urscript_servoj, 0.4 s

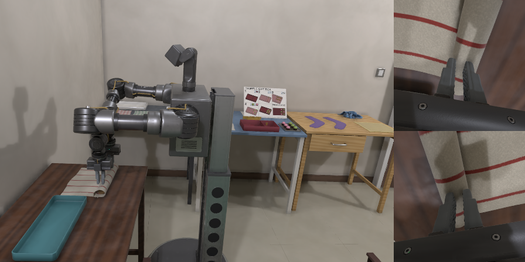R joints 94 12 -114 107 -66 -3 96, 452 -98 834, -1 0 -100, 100 -4 -1, 12. L joints 93 10 -113 104 -67 -2 91, 461 82 834, -1 0 -100, -100 3 1, 13. Torso joints 716. Base. Camera 120 1446 1584, -8 -94 -33, -100 6 6
servoj([1.6379, 0.2109, -1.9938, 1.8714, -1.1585, -0.0480, 1.6719]) # right
rq_move(227) # right
servoj([1.6293, 0.1717, -1.9797, 1.8088, -1.1681, -0.0287, 1.5834]) # left
rq_move(226) # left
set_torso([0.716])
set_base([0.000, 0.000, 0.0000])

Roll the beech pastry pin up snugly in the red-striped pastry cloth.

servoj([1.6493, 0.2163, -1.9722, 1.9426, -1.1828, -0.0612, 1.7351]) # right
servoj([1.6258, 0.1678, -1.9832, 1.7552, -1.1630, -0.0140, 1.5381]) # left
